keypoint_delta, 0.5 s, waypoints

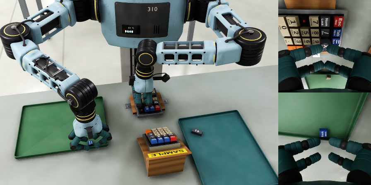R -150 756 530, 2 100 -7, 95 0 31, 14, tips 19 -15 109, 19 15 109, -19 15 109, -19 -15 109. L 7 740 709, -9 100 -1, 17 0 -99, 6, tips 19 11 109, 19 -11 110, -19 -8 107, -19 8 107. Base. Camera 781, 0 70 72, 100 0 0

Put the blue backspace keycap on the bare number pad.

R499521499502499503494499500t500502500i500498500m500498500r500502500 L499516498499500506501500495t500498499i500503498m500500500r500500500 B500500500
